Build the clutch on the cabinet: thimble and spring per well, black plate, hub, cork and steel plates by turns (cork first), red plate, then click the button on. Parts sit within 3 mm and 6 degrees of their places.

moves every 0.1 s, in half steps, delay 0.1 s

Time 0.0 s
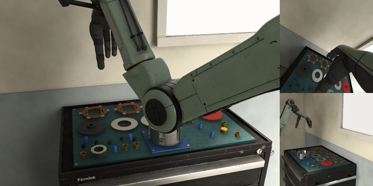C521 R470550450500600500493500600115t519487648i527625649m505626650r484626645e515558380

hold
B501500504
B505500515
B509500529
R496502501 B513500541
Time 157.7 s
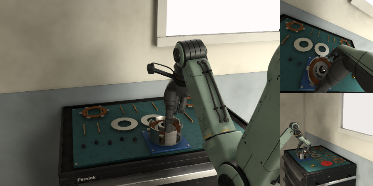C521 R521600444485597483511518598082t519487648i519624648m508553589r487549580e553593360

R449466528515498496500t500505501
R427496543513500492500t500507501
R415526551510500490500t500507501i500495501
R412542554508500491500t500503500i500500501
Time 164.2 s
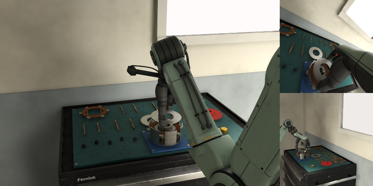C521 R519594443500600501528499596065t520498648i520610650m508553582r487550572e548593356

R500530500
R498534499
R498526499
R500516500t499504501i500496501m500500499
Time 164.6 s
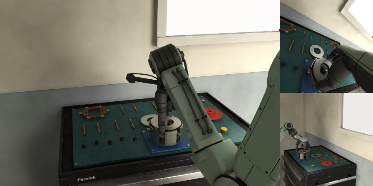C521 R519600443502600501529499596065t520498648i520610650m508553582r487550572e550594353

Rt500501500i500499500
Rt501500500i500501500m500500501
Rt500499500m500500501
R500502500i500501500
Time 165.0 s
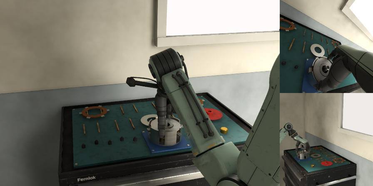C521 R519602443501600501529499596066t520497648i520611650m508553581r487550572e551594352

Rt500498500i500502500
Rt500496500i500504500
Rt500492500i500509500m500500502r500499502
Rt500491499i500509500m500500504r500499504
Rt501493498i501506499m500500505r500499505
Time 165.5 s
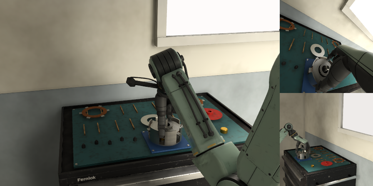C521 R519602443501600501529499596076t519492648i519619650m508553583r487549574e551594352

Rt501496499i500501500m500500505r500500505
Rt500501500i499500500
Rt500503501i500501499r500500502
Rt500505501
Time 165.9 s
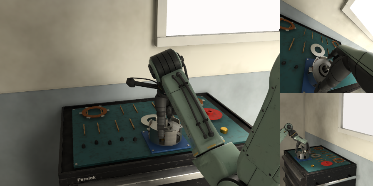C521 R519602443501600501529499596081t520487647i519621650m508553589r487549579e551594352

Rt500503501
R500498500t500503501
R499482502t500503501
R491464506t499501501i499507498
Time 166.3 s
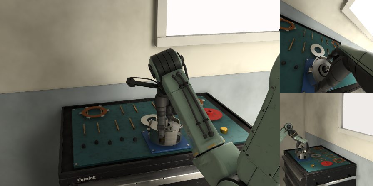C521 R519601443501600501529499596075t520490648i520616651m508553589r487548580e551594352

R469462525500498500500t500497499i500509497
R446472543500494500500i500507498
R430494556498494499500
R420512564499494502500
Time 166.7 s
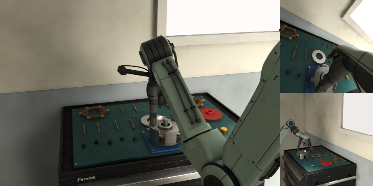C521 R511595450502600501526499596079t520489648i520622649m508553589r487548580e544592361

R416518566501494503500
R419518566502494501500
R419518566502494501500
R416520566502492501500
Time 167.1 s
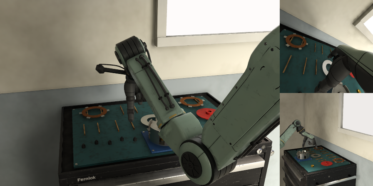C521 R493598464502600500522500598081t520488648i520624649m508553589r487548580e534585372

R416520566503492502500
R419520566502494504500
R421520562502494504500
R425518560503494502500
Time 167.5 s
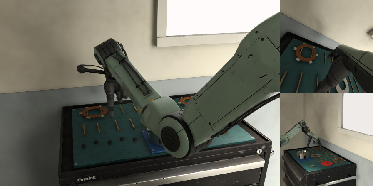C521 R474603479501600500517500599081t520488648i520624649m508553589r487548580e524576383

R430516556502494501500
R436514551502494501500
R447512542
R463510530502498504500
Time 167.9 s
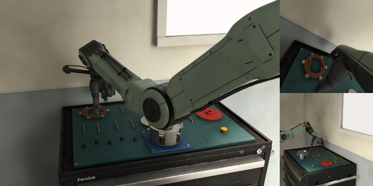C521 R460606491502600500513500599081t520488648i520624649m508553589r487548580e514563393

R479506517502498504500
R492502509
R498500503
hold
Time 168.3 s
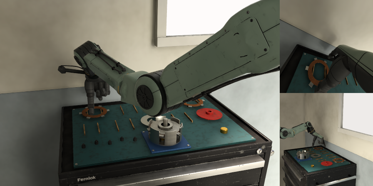C521 R455607494500600500512500599081t520488648i520624649m508553589r487548580e510557397

R500502500
hold
hold
hold
R498510499
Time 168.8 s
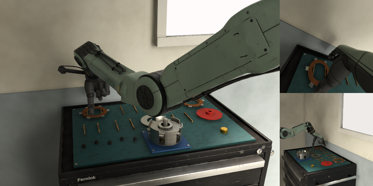C521 R455607494500600501512499599081t520488648i520624649m508553589r487548580e510557397

R499522497
R499526497
R500526500
R500520500
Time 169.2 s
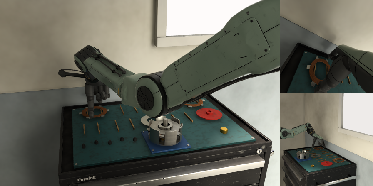C521 R455611494500600501512499599081t520488648i520624649m508553589r487548580e510557396

R500512500
R500506500
hold
hold
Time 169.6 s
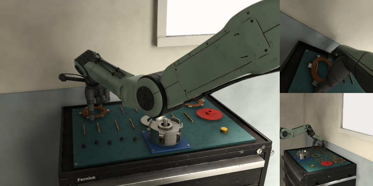C521 R455614494500600501512499599081t520488648i520624649m508553589r487548580e510557396

Rt500506501i500498500
Rt500509501i500495501
Ri500496501
Rt500507501i500495501
Rt500503501
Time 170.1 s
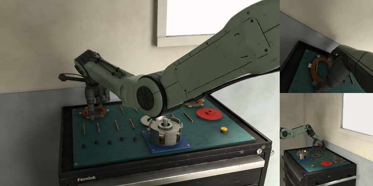C521 R455614494500600500512500599073t520494648i520621649m508553589r487548580e510557397

Rt500506501i500492501m500500499r500500499
Rt500509502i500491502m500500496r500500496
hold
Rt500510501m500500496r500500496
Rm500500496r500500497
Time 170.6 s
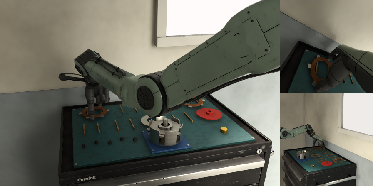C521 R455614494500600500512500599072t520495649i520618650m508553585r487548576e510557397

Rm500500496r500500497
Rm500500496r500500497
R500500500m500500496r500501497
R500496500
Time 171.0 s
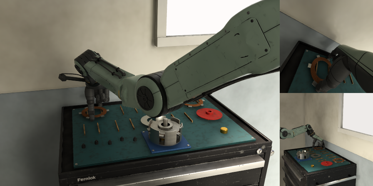C521 R455614494500600500512500599072t520495648i520618650m508553581r487549572e510557397

R500488500m500501497r500501498
R503480499
R513476492r500501498
R526476479
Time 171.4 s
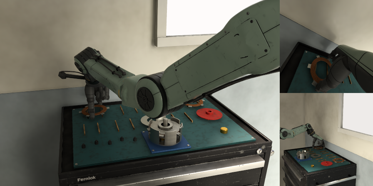C521 R455611494500600501512499599072t520495648i520618650m508554577r487550570e511558396

R541480468
R550482462499500502500
R559480456501500503500
R567478451
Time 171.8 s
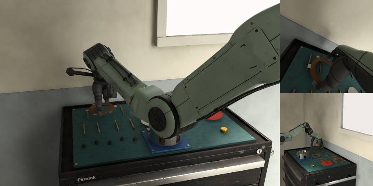C521 R465607486499600501512499599072t520495648i520618650m508554577r487551569e517567390

R572478448499500502500
R575476443
R578476442499500502500
R579476440
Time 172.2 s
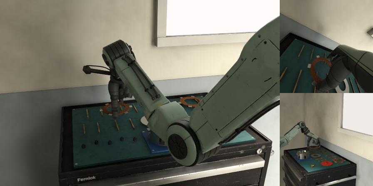C521 R481601474497600502512498599072t520495648i520618650m508554577r487551569e528579380

R579476440496500502500
R578476442
R578476442499500502500
R579476440499500502500
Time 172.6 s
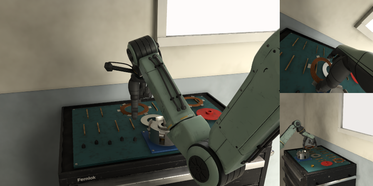C521 R498596461494600502512499599072t520495648i520618650m508554577r487551569e538587371

R579476440499500502500
R574476444
R567482451497500501500
R552492463
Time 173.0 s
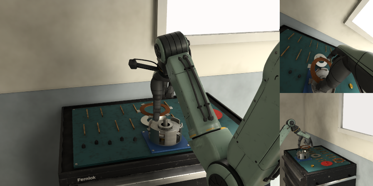C521 R515591448492600502512499599072t520495648i520618650m508554577r487551569e548592361

R537504474497500501500
R519512486
R506514495
R500510500
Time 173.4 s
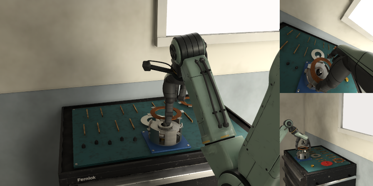C521 R521592443492600501511500599072t520495648i520618650m508554577r487551569e552594355

hold
hold
R500500500
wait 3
R500508500
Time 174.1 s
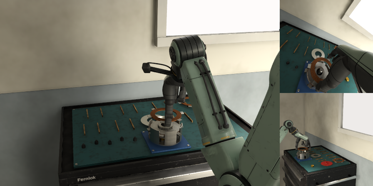C521 R521593444492600501512500599072t520495648i520618650m508554577r487551569e552594355

R502518501
R502520501496500502500
R501518503491500503500
R501520506487500505500
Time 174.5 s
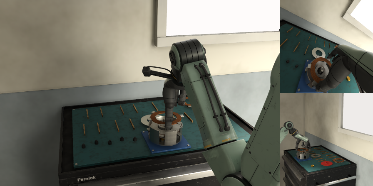C521 R521596444492600500512501599072t520495648i520618650m508554577r487551569e553594353

R501520506485500504500
R502518504486500503500
R502514501488500504500t500507501i500494501
Rt500502500i500498500
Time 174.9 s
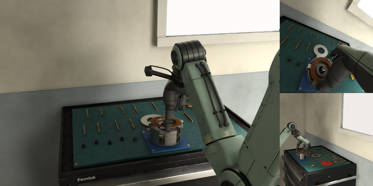C521 R521600444489599489511512599072t520495648i520618650m508554577r487551569e553594357

Rt500499500i500501500
hold
Rt500499500i500501500
Rt500499500i500501500
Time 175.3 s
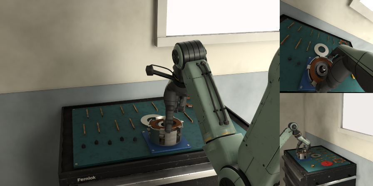C521 R522601444487598486511515598074t520494648i519620650m508554577r487551569e553593358

Rt500497500i500503499
Rt500492499i500505499m500499504r500499503
Rm500499507r500499506
Rt500496500m500500507r500499507
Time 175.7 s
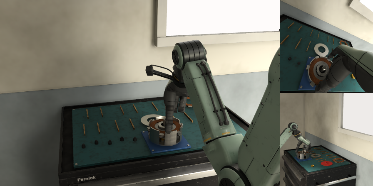C521 R522601444487598486511515598081t519488648i519624649m508553579r487550570e553593358

Rm500500507r500499507
Rt500501500m500499506r500499505
Ri500499500
Rr500500502
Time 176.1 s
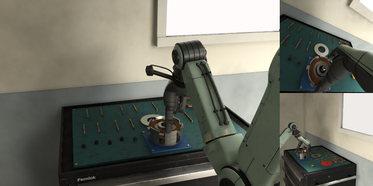C521 R522601444487598486511515598083t519486647i519625648m508552588r487548578e553593358

hold
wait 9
R498490506500502500500
R495480514501506498500t500504502i500492502
R490482529503516495500t500507502
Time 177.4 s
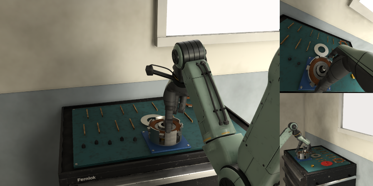C521 R521600444487598486512515598082t519487647i519624648m508552589r487549580e553593359

R483490546506526492500
R477496555507530490500
R478496557507530490500
R481494557507530490500t500501500
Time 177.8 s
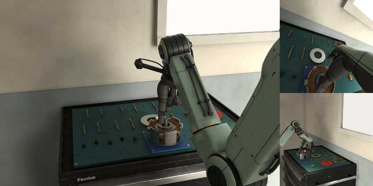C521 R518598454491599492529511595072t519493649i520616650m508552589r487549580e547590366

R481496557507530490500
R478502557507530490500t500501499
R479510556508530491500t500498500i500499500
R482530544507524493500t500506501i500491501m500500498r500500498
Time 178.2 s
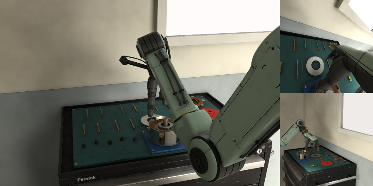C521 R514597467497600497551504586070t520495649i520616650m508552589r487549580e539585376

R490548529505516493500t500501500i499500500m500500501r499500500
R495544514502508497500t500508501i500495501m500500499r500500499
R501530503t500511501i501490501m500500497r500500497
R501516498502500501500t500513501i501487501
